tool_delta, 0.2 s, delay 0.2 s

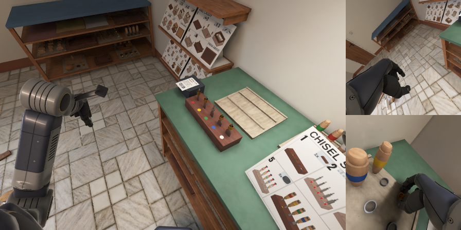R 680 662 203, -1 100 0, 60 0 -80, 29, tips 15 25 124, 23 68 125, 6 69 125, -10 40 66, -21 39 59. L -290 445 362, 0 100 0, 38 0 -92, 17, tips 15 -25 125, 15 -69 126, 6 -43 74, -10 -41 66, -21 -39 59. Base. Camera 689, 0 76 65, 100 0 0

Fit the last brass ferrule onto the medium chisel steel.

R500500500500500500486t500507500i500492500m500492500r500500500l500500500 L500500500t500501500i500500500m500500500r500500500l500500500 B500500500
